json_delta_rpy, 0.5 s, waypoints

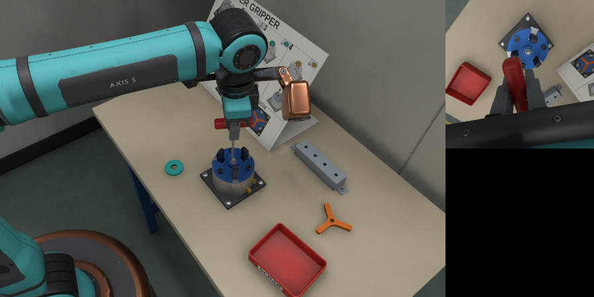R 577 -43 228, 0 0 -100, 34 94 0, 17. Camera 324 -507 840, 27 55 -79, 90 -44 0

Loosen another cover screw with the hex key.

{"arm": {"position": {"x": -15.5, "y": 5.9, "z": 0.2}, "rotation": {"roll": 0.0, "pitch": 0.3, "yaw": -67.7}, "grip": 0.00}}
